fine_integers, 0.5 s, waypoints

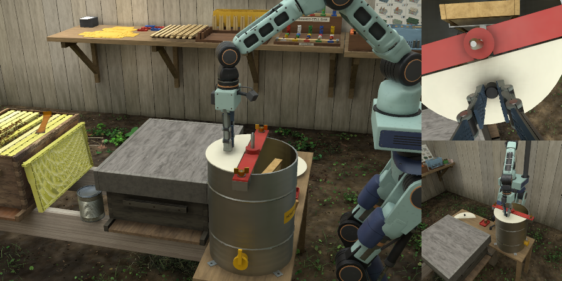R 541 261 389, -1 0 -100, 1 100 0, 21. Base. Camera 232 1605 1000, 24 -88 -40, -97 -25 -2
54053,26146,38884,-162,-31359,-43,2059,0,0,0

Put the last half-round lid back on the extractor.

54053,26145,38984,-162,-31359,-43,3781,1,0,0
